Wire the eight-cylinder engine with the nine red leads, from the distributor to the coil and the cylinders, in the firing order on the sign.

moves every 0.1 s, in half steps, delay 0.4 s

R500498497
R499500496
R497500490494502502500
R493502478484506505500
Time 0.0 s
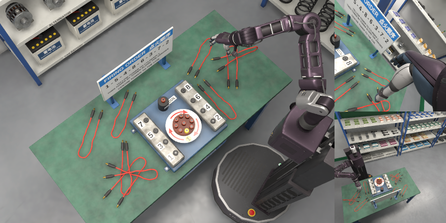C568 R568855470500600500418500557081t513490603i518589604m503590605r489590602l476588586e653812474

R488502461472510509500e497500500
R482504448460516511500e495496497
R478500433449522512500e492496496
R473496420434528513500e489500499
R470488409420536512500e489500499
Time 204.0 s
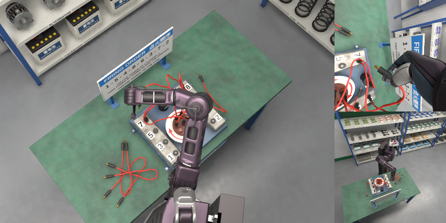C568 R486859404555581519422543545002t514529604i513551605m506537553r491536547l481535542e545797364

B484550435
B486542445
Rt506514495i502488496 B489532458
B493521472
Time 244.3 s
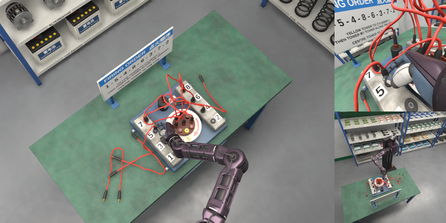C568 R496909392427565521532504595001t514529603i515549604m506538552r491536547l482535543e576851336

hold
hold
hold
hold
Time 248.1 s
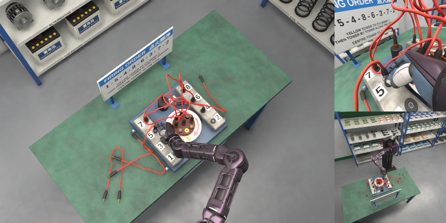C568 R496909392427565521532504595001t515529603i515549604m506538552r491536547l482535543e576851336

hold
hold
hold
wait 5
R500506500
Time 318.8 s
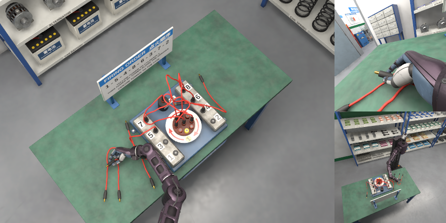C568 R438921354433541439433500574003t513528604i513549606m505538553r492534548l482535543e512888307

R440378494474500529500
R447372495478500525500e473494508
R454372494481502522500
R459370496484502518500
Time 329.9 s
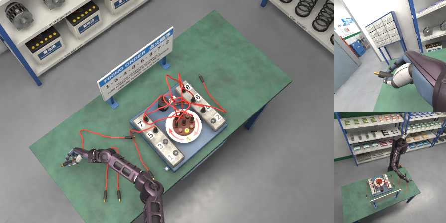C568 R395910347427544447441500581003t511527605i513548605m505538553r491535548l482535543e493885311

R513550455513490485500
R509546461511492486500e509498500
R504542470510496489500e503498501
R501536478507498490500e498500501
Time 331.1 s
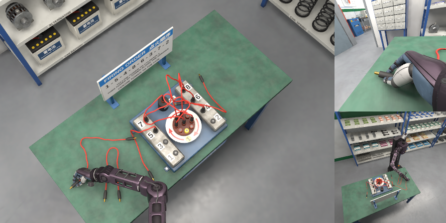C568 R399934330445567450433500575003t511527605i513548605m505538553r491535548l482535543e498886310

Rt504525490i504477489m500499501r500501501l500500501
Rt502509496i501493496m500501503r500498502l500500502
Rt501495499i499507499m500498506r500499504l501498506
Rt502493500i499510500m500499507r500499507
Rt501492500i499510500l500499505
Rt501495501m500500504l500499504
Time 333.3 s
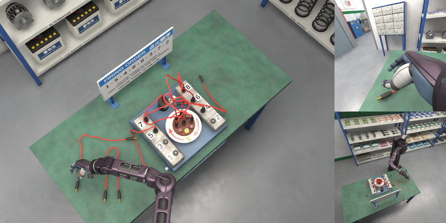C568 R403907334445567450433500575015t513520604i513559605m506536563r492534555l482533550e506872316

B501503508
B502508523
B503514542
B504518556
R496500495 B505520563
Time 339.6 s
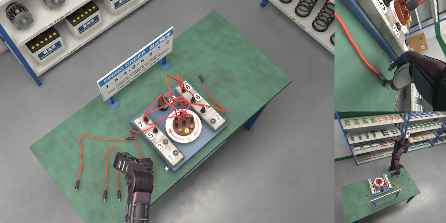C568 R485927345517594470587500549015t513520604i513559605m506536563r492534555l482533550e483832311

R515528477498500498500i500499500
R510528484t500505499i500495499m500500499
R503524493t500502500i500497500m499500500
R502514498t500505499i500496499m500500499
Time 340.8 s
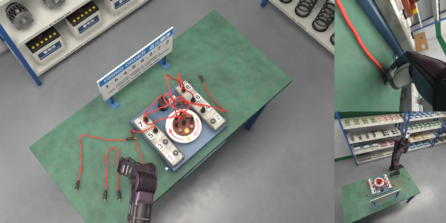C568 R489934341517593469587500549007t513526604i513553605m505536562r492534555l483533550e485838312

Rt501508497i501492497m500500499r500500499l500500499
Rt501513495i502487495m500500497r500500497l500500498
Rt501517494i502485494
Rt501516495m500500497l500500498
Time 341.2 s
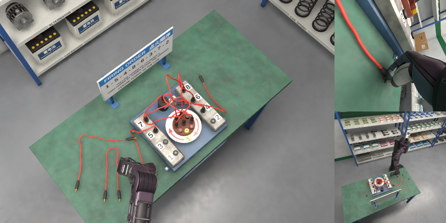C568 R489934341517593469587500549004t513527605i513551606m505536563r492534556l483533550e485837312

Rm500500497r500500498l501500498
Rr500500498
Rm500500497r500500498l500500498
hold
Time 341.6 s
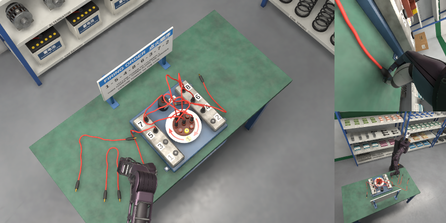C568 R489934341517593469587500549003t513528604i513550605m505536560r492534553l482533548e485838312

R498486498t503523490i504479490m500500497r500500498l500500498
R497462496505500503500t504528486i506473486r500500498
R502432500511502506500t504529486m500500498r500500498l500501498
R513404506520504511500m500501498r500501498e476390475
R527388518531506515500i506473486
R541380528542510520500
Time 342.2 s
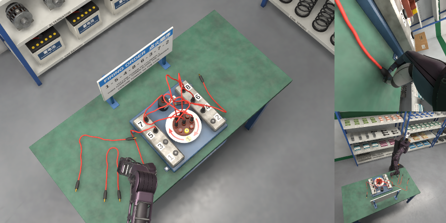C568 R489933341517593469587500549002t513528604i513550605m506537556r492534550l482533545e484834311

R552378536548512523500
R557380540550512522500
R557386540552512522500
R555400540554512522500m500500499r500501499l500501499e529442451
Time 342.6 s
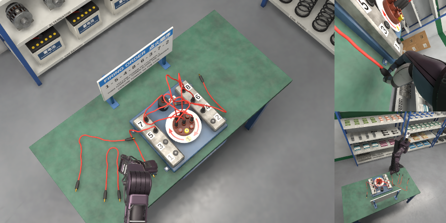C568 R492916344508598483589500546002t513529604i513550605m506538553r492534548l482534544e482812305

R553420538552510520500e558466458
R550446537547510517500e588492468
R546464533545510515500e627520470
R541480532543510514500e657554467
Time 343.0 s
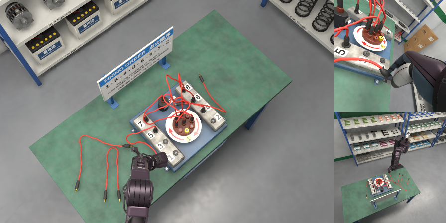C568 R502893353493598516592500539002t513529604i513550605m506538553r492534548l482534544e486796293

R537492531541508514500e667590468
R533504529538508512500e647612469
R533512531540508512500e623630472
R534520533542508512500e603652476
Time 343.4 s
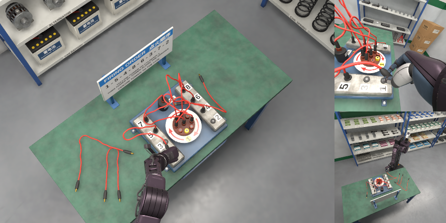C568 R511883361484587546594500533002t512529604i513550605m506538552r492535547l482535543e508797287

R534528537544508511500e583664475
R534538547546510511500e556682481
R533548556548510511500
R520556562540508510500t508528486r499501500
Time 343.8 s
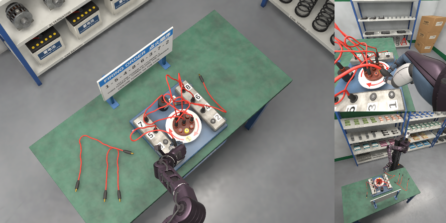C568 R518883367480571567596500528002t511529604i513550605m506538552r492535547l482535543e533820281

R506556564530506507500
R493550558519504505500
R488542551512502502500
R489528532508502501500
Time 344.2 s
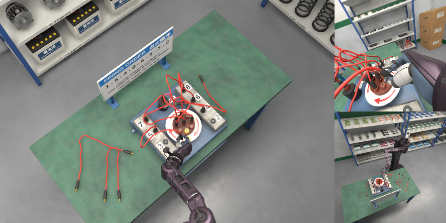C568 R525891378480547586597500522002t510529604i513550605m506538552r492535547l482535543e539854279

R494512515
hold
Rt509529486
hold
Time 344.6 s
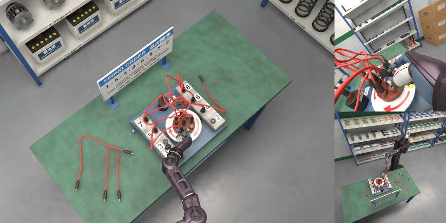C568 R525900389481535592598500520002t511529604i513550605m506538552r491536547l482535543e532870283

hold
hold
hold
hold
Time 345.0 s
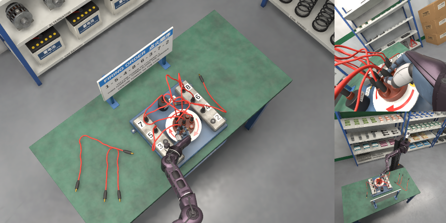C568 R525901390482534592598500520002t512529604i513550605m506538552r491536547l482535543e531871284

Rt503529486
hold
hold
hold
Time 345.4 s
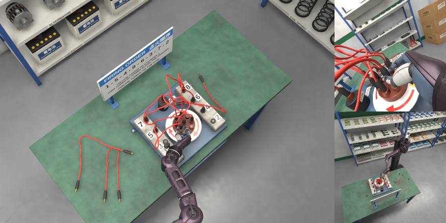C568 R525901390482534592598500520002t516529604i513550605m506538552r491536547l482535543e531871284

hold
hold
hold
Rt502528486
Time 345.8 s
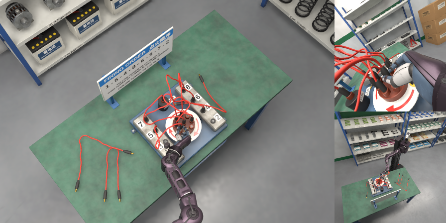C568 R525901390482534592598500520002t516529604i513550605m506538552r491536547l482535543e531871284

hold
hold
hold
hold
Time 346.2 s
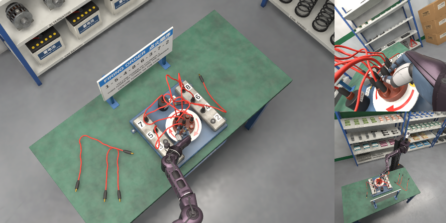C568 R525901390482534592598500520002t516529604i513550605m506538552r491536547l482535543e531871284

hold
hold
hold
Rt501528487
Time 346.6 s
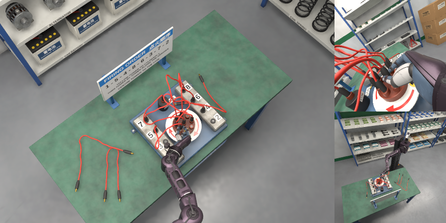C568 R525901390482534592598500520002t515529604i513550605m506538552r491536547l482535543e531871284

hold
hold
hold
hold
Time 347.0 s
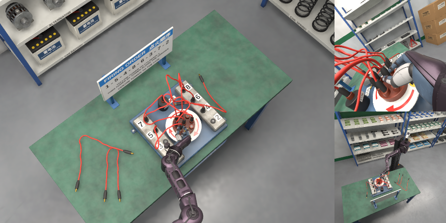C568 R525901390482534592598500520002t515529604i513550605m506538552r491536547l482535543e531871284

Rt507528486
hold
hold
Rt510528486
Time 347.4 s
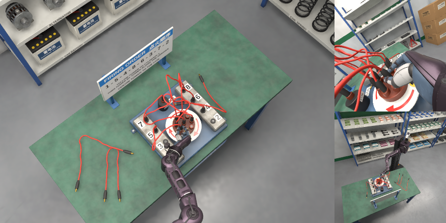C568 R525901390482534592598500520002t509529604i513550605m506538552r491536547l482535543e531871284

hold
hold
hold
hold
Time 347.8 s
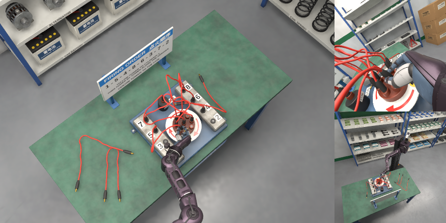C568 R525901390482534592598500520002t509529604i513550605m506538552r491536547l482535543e531871284

hold
hold
hold
hold
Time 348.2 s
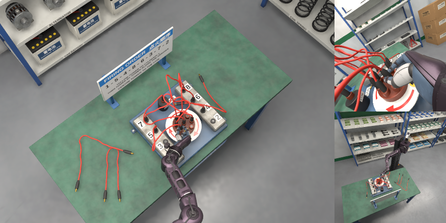C568 R525901390482534592598500520002t511529604i513550605m506538552r491536547l482535543e531871284

hold
hold
hold
hold
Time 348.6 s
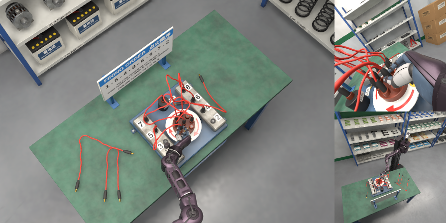C568 R525901390482534592598500520002t513529604i513550605m506538552r491536547l482535543e531871284

hold
hold
hold
hold
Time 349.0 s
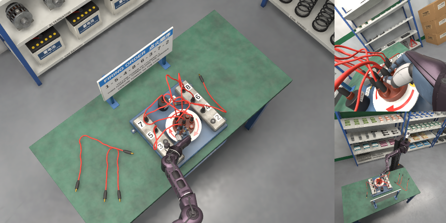C568 R525901390482534592598500520002t513529604i513550605m506538552r491536547l482535543e531871284

hold
hold
hold
hold
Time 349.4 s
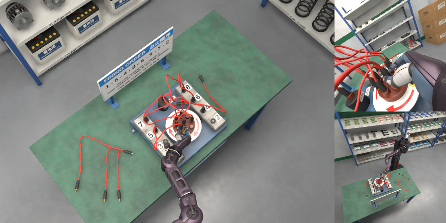C568 R525901390482534592598500520002t513529604i513550605m506538552r491536547l482535543e531871284

hold
hold
hold
hold
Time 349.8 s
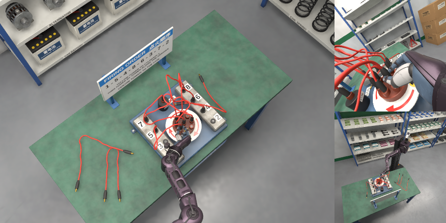C568 R525901390482534592598500520002t514529604i513550605m506538552r491536547l482535543e531871284

hold
hold
hold
hold
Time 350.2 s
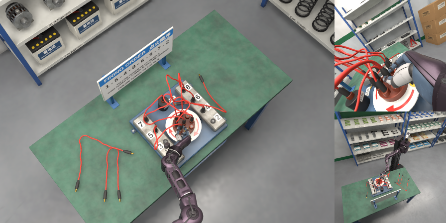C568 R525901390482534592598500520002t514529604i513550605m506538552r491536547l482535543e531871284

hold
hold
hold
Rt504528487
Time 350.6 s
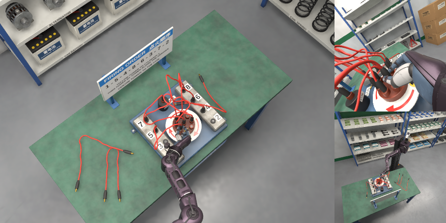C568 R525901390482534592598500520002t514529604i513550605m506538552r491536547l482535543e531871284

hold
hold
hold
hold
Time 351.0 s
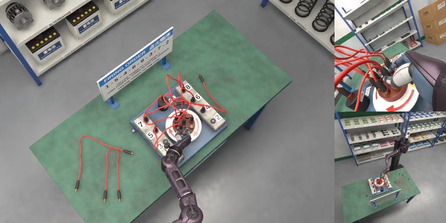C568 R525901390482534592598500520002t514529604i513550605m506538552r491536547l482535543e531871284

hold
hold
hold
hold
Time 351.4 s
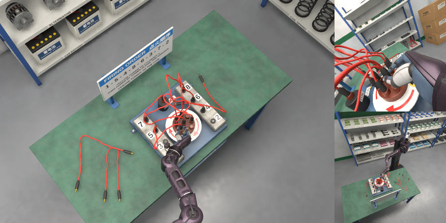C568 R525901390482534592598500520003t514529604i513550605m506538552r491536547l482535543e531871284

hold
Rt503529486
hold
hold
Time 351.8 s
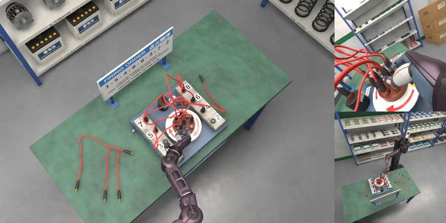C568 R525901390482534592598500520003t514529604i513550605m506538552r491536547l482535543e531871284

hold
hold
hold
hold
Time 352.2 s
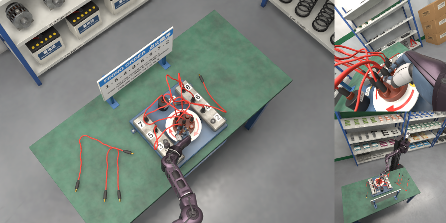C568 R525901390482534592598500520003t513529604i513550605m506538552r491536547l482535543e531871284

hold
hold
hold
hold
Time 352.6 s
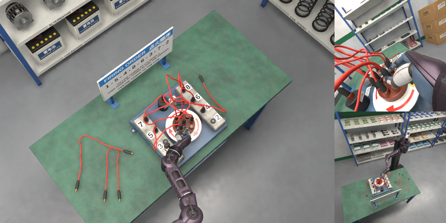C568 R525901390482534592598500520002t513529604i513550605m506538552r491536547l482535543e531871284

hold
hold
hold
hold
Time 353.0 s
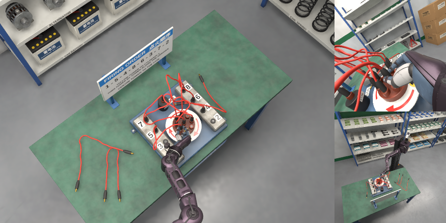C568 R525901390482534592598500520002t512529604i513550605m506538552r491536547l482535543e531871284

R498508500
R498518500
R498522500e486530498
R498518498e485530496
